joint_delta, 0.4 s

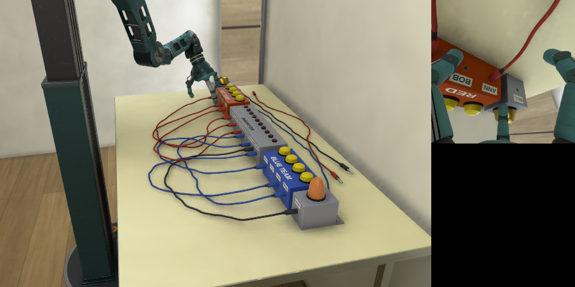R joints -51 14 82 -33 -101 -51, 397 292 843, 26 26 -93, -26 95 20, 126, tips 0 -72 153, 63 36 152, -60 35 152. Torso joints 764. Base. Camera 124 -1321 1417, 17 88 -45, 98 -19 -1

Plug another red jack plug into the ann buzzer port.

R571549568476516148504t500500500i501500500m496502500 B500500501
